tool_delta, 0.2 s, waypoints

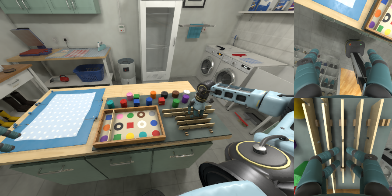R 312 519 426, 0 100 0, 11 0 -99, 14, tips 19 -15 130, 19 15 131, -19 15 131, -19 -15 131. L -403 243 84, 0 100 0, 89 0 45, 112, tips 19 66 131, 19 -66 131, -19 -66 131, -19 66 131. Base. Head -26 41. Camera 583, 0 66 75, 100 0 0

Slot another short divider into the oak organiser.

R500500516500500500501t500500500i500500500m500500500r500500500 L500500500500500500500 B500500500
